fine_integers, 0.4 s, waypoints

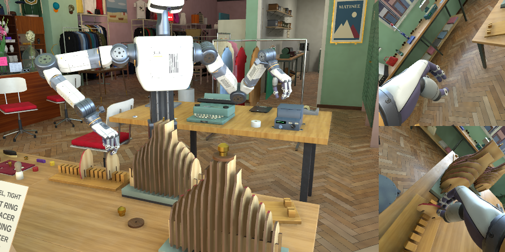R 346 -294 148, 0 0 -100, 51 86 0, 2, tips 15 41 124, 22 59 125, 4 57 124, -10 40 66, -21 39 59. L 284 546 346, 0 0 -100, -88 -47 0, 23, tips 15 -28 124, 23 -66 126, 6 -66 125, -10 -40 66, -22 -39 60. Base. Camera 1807 -250 637, -94 20 -26, 21 98 -1
34607,-29395,14823,-8339,-30274,55,202,1534,4089,12390,2165,5854,12509,446,5727,12426,-973,4001,6587,-2111,3878,5924,28436,54635,34649,-26863,16206,6,2270,1476,-2795,12450,2340,-6560,12568,608,-6571,12506,-1000,-4020,6590,-2157,-3931,5999,0,0,0

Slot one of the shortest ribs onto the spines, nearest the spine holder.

36748,-30435,19562,-8349,-30325,-11,0,1499,4795,12189,2143,5593,12429,394,5337,12248,-978,4010,6583,-2087,3877,5907,28438,54642,34606,-26863,16207,4,2286,1484,-2700,12456,2274,-6573,12565,611,-6576,12503,-1048,-3981,6672,-2135,-3931,6013,2,2,2
